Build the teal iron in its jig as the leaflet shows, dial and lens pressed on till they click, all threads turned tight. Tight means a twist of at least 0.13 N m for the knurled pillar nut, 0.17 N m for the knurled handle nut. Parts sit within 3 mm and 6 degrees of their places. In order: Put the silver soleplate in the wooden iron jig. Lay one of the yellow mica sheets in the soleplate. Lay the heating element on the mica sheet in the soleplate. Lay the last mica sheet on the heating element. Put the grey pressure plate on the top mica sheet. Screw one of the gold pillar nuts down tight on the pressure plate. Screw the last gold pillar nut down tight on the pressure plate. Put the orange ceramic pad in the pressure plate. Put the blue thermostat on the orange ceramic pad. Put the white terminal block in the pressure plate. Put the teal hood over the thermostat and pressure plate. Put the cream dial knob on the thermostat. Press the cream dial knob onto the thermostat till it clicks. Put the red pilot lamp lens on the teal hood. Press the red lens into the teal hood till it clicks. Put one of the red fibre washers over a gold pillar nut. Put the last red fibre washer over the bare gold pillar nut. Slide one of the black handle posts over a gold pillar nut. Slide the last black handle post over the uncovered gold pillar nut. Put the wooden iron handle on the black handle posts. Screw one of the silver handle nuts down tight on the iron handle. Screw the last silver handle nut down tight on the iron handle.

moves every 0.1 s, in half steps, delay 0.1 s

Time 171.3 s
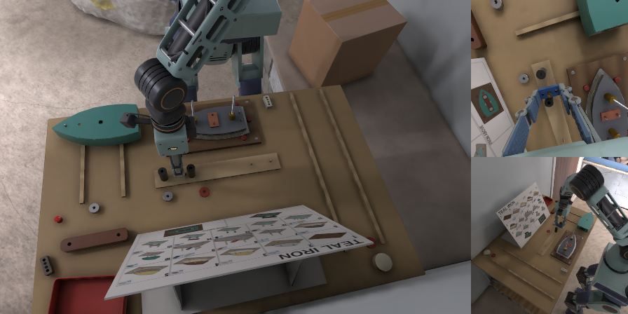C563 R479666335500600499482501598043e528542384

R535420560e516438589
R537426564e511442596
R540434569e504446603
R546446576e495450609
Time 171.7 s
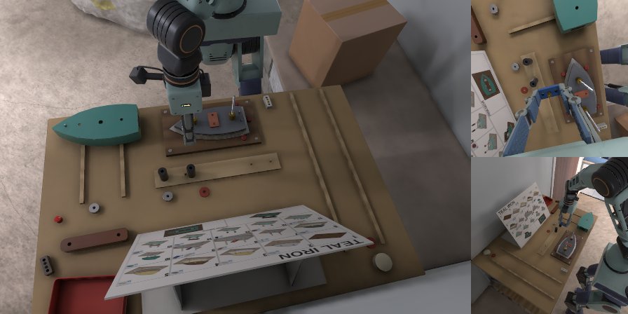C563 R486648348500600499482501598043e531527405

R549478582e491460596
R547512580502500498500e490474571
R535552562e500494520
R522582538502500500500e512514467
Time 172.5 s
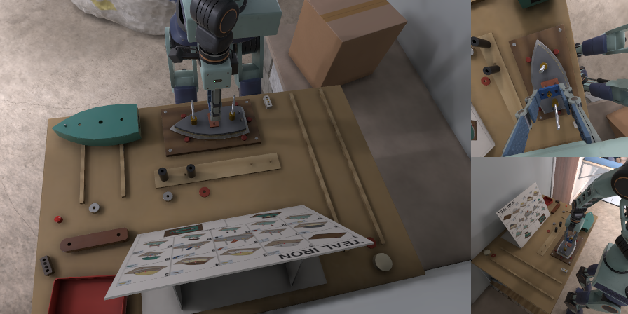C563 R499663371501600500482500598043e532523413

hold
hold
hold
R502506500
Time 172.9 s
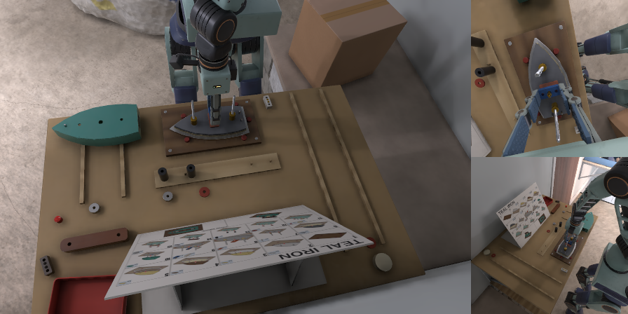C563 R499666371501600500482500598043e531524411

R502514500
R500514500
R500512500
R500512500
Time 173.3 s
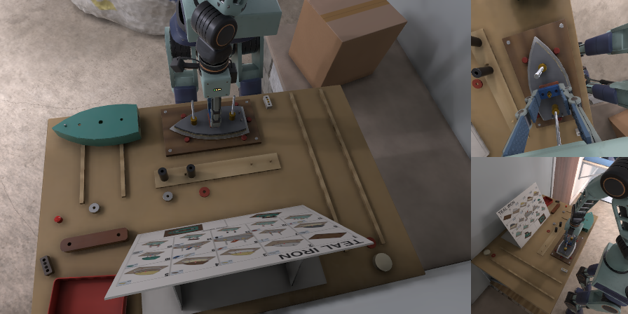C563 R499668371501600500482500598043e532525408

R500512500
R500508500
hold
hold
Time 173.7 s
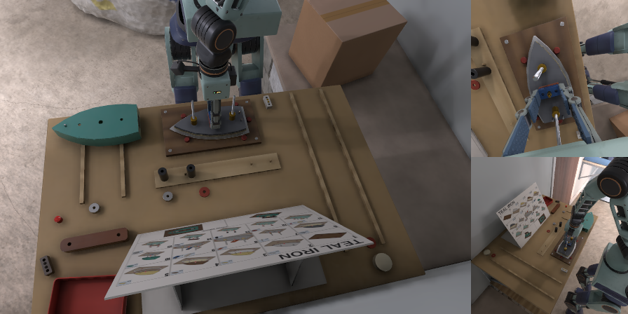C563 R499670371501600500482501598043e531527406

hold
R500500500500500500511
hold
hold
hold
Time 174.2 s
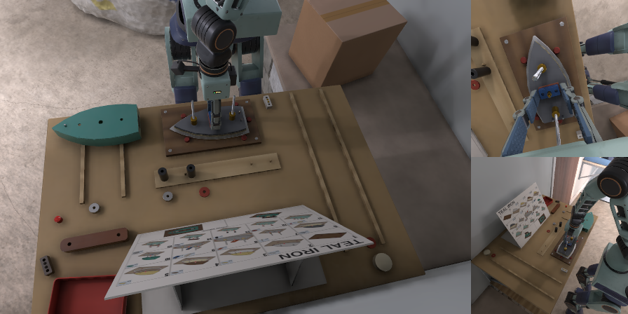C563 R499670371501600500482501598054e531527406

Re492496502
Re470488502
Re454484503
Re450484504
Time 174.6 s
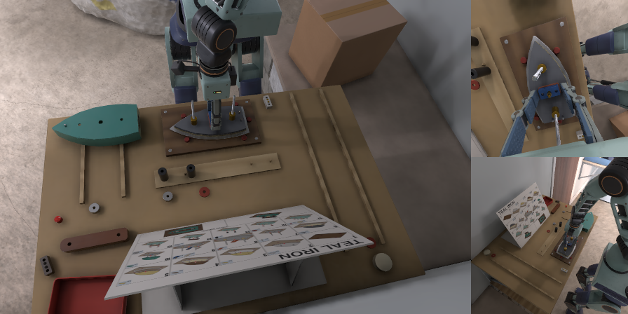C563 R499671371501600500482500598054e528525406

R502500500e454486503
Re456488503
Re460490502
Re462492502
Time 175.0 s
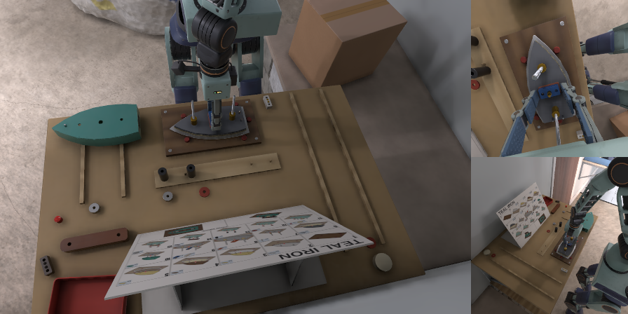C563 R499671371501600500482500598054e518522407

Re462494502
R500480500e474486524
R502444500e488472560
R502418500e488466584
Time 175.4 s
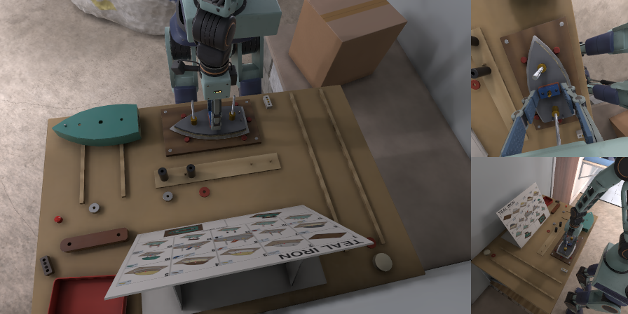C563 R499669371501600500482500598054e511520409

R500410500
R512412508500498502500
R537420521501494506500
R560442533500494508500
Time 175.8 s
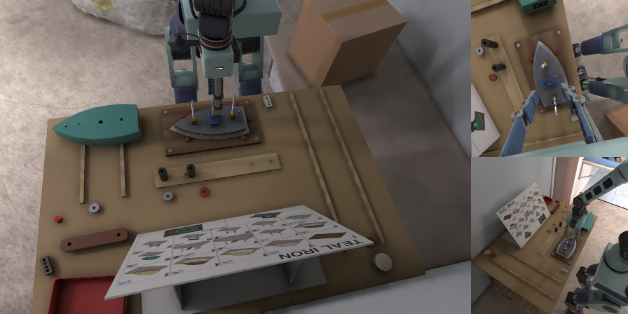C563 R500650372500600499481501598054e506513429

R578470543498494509500
R588498550500494508500
R589516549500494508500
R585532548500492508500
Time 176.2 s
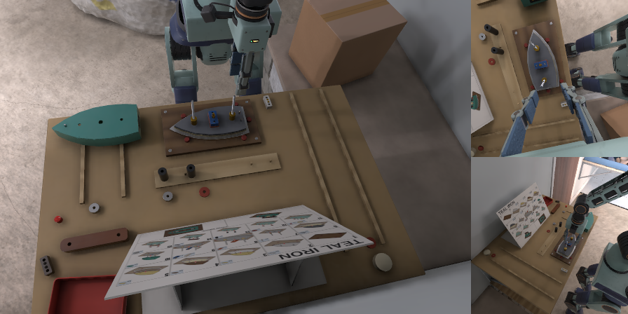C563 R516642380493600497477501597054e501512443

R583546547500492508500
R576560544499494506500
R565574538499494506500
R547584529499494506500
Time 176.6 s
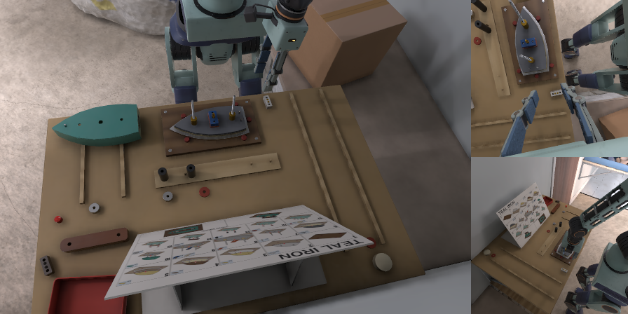C563 R534652390486599495471501596054e511513436

R532592518499494506500
R516572509499496504500
R505540505500498502500
R500512502
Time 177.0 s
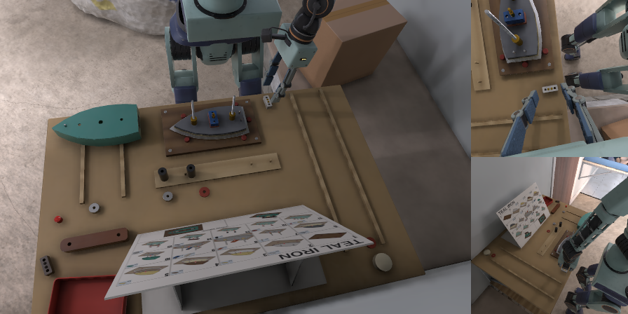C563 R541670394480598493467500595054e532520424

R498502500
hold
hold
R500514498500510500500
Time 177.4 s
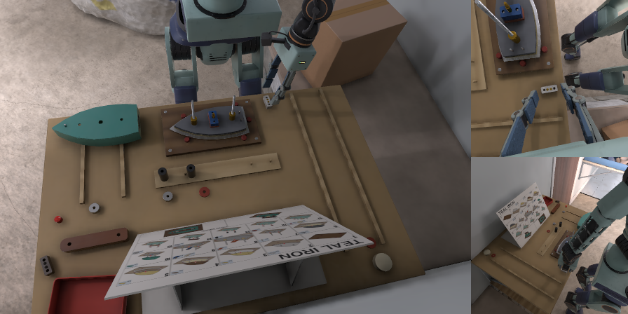C563 R541671395480598493467500594054e534521423

R499526494500516500500
R499534496500512500500
R500536500
R500528500
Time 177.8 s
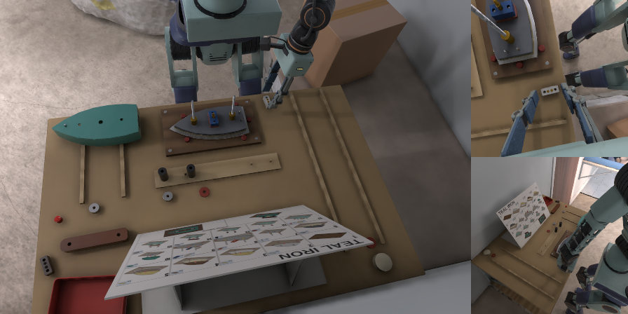C563 R541676394480598495475500597054e539524420

R502514500
R500506500
hold
hold
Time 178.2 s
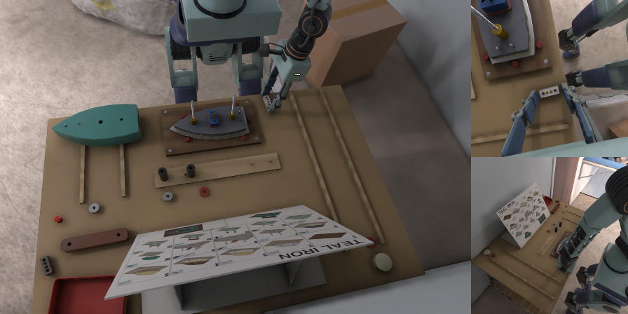C563 R541680394480598495475500597054e543527417

hold
R500500500500500500480
hold
hold
hold
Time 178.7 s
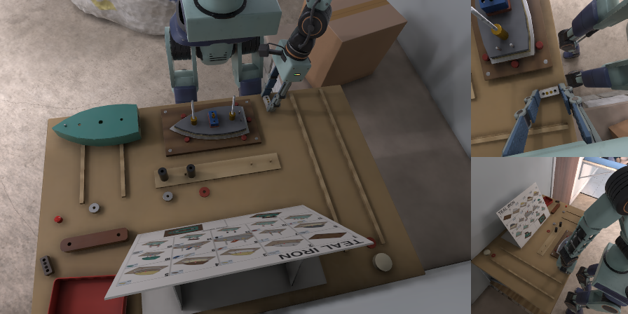C563 R541680394480598495475500597041e543527417

hold
hold
R500484500
R500454500500500500490
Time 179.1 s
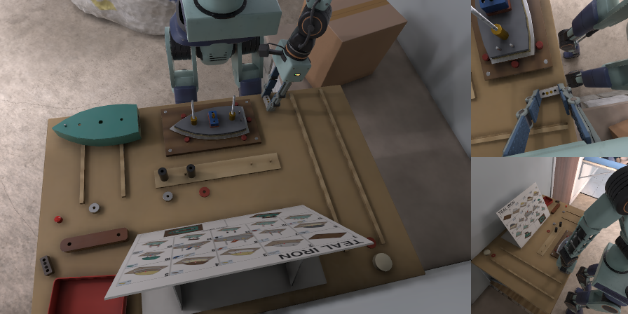C563 R541680394480598495475500597041e543527417

R485436489
R460436465500502500500
R440452447500506500500
R431464438500506500500
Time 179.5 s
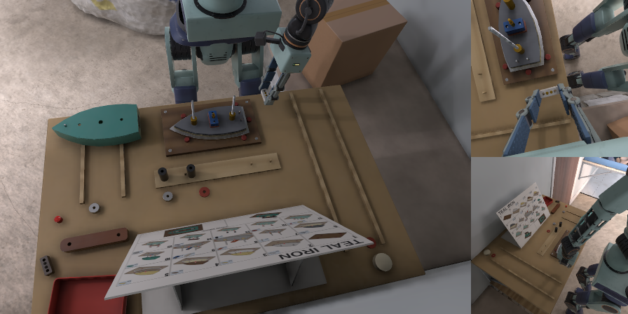C563 R536667389481598495476500597041e530519423

R431480438500506500500
R435498442
R451510457500504502500
R478512480
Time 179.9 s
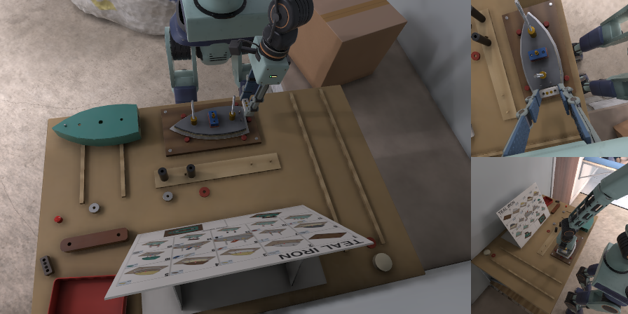C563 R521664376481598497480499598041e521518419

R497508496
R502504502
hold
hold
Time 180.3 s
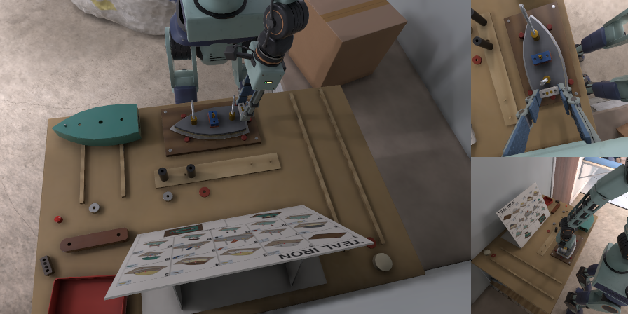C563 R520666375480598496481500598041e522519416

hold
R498506500498500500500
R498514498
R498516500
R500514500500500502500
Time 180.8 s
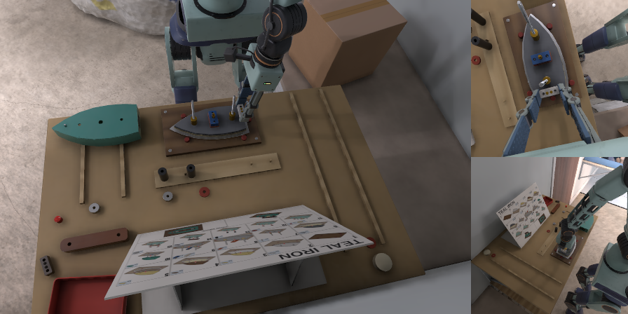C563 R519668375480598496481500598041e523520415

R500516500
R500520500
R502514500
hold
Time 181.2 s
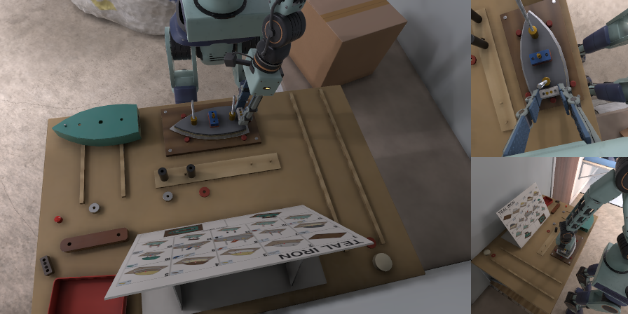C563 R519671375479598496481500598041e526522412

hold
R500500500500500498511
hold
R500500502
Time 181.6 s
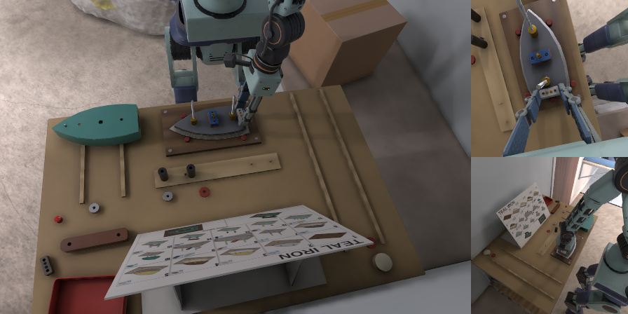C563 R519671375480598496481500598047e526522411

hold
R500496500
R500472498
R498442498
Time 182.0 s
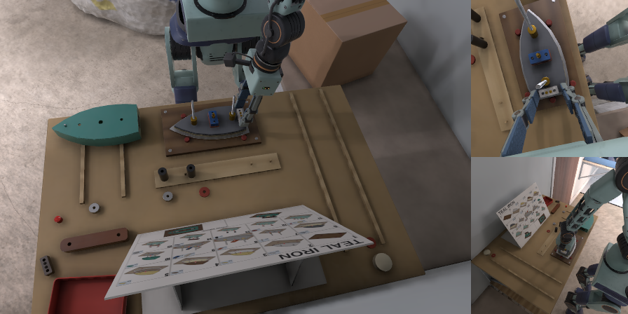C563 R519670375480598496481500598052e526522412

R487420498500500498500
R471414498501500496540
R446424495503500495540
R425440491501500496540
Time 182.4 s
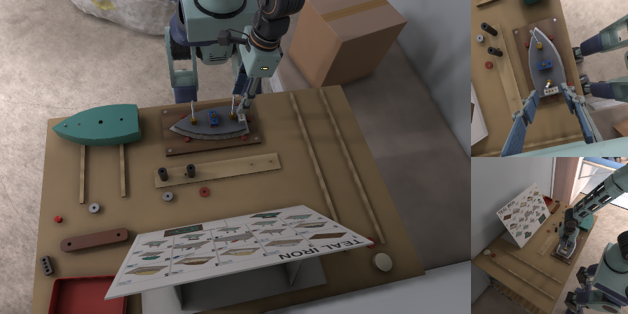C563 R515653374483598496481501598057e513515426

R412458489501500496540
R404470491502500498540
R402480489502500498529
R402488489501500496500
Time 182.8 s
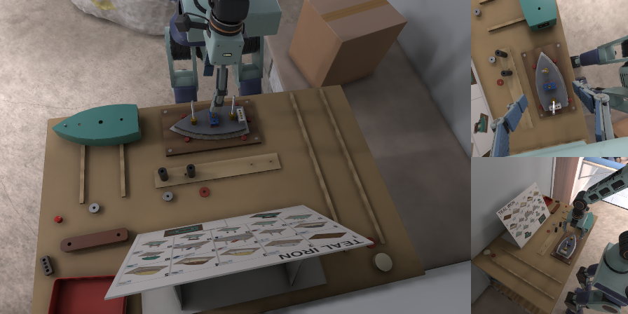C563 R495644372487599497481501598110e504512436

R398496488501500496500
R398502488502500498500
R400506488502500498500
R400510490502500498500
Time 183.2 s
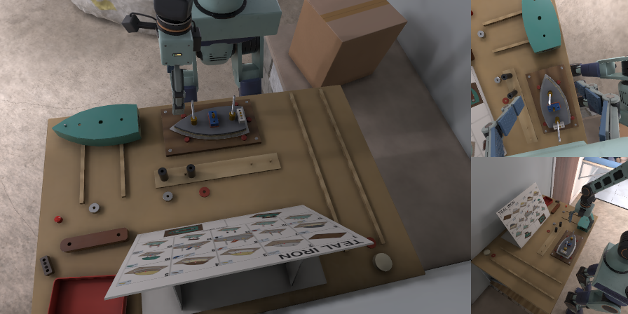C563 R473643370491600498481500598118e501513432

R398514490500500498500
R400518490499500496500
R400522490501500496500
R402526489502500498500
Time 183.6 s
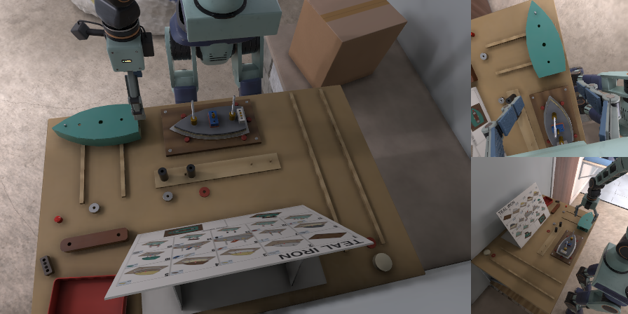C563 R451647367495600499481500598118e497516419

R406532490500500498500
R411538491499500496500
R419552492501500496500
R433560493499500496500
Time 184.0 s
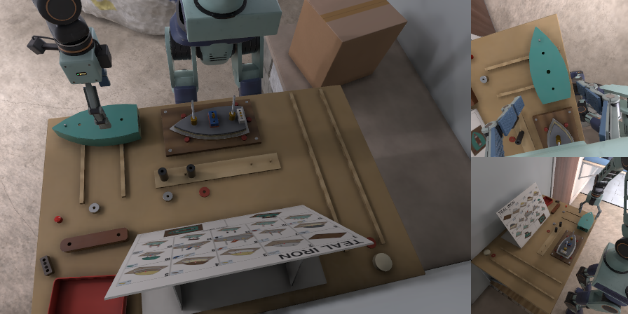C563 R430655365499600500481500598118e486524404

R462548495
R489528498
R502516500
R502512500500500502500
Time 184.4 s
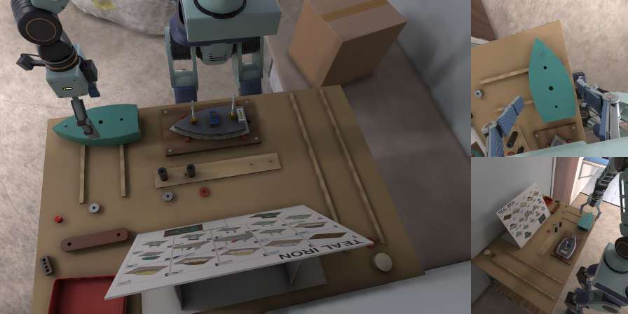C563 R423664364501600499481501598118e476531396

hold
R502502500
hold
hold
